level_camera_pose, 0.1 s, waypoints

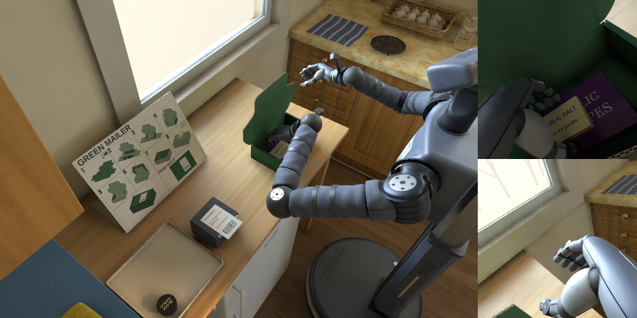R 266 891 1201, -81 58 10, 13 0 99, 60, tips 15 9 125, 21 84 126, 4 84 126, -13 85 122, -27 87 109. L 170 1024 944, 0 100 0, 79 0 -61, 70, tips 15 -4 124, 21 -89 126, 4 -89 125, -13 -90 122, -27 -91 108. Base. Camera 1957, 0 76 65, 100 0 0
R566723550419558510513500599060t500500500i500500500m500500500r500500500l500500500 L542756486500600500579500439070t500500500i500500500m500500500r500500500l500500500 B500500500

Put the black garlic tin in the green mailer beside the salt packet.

R566723550419558510513500599059 L540741484500600500580500440070i500499500m500499500r500499500 B501500501
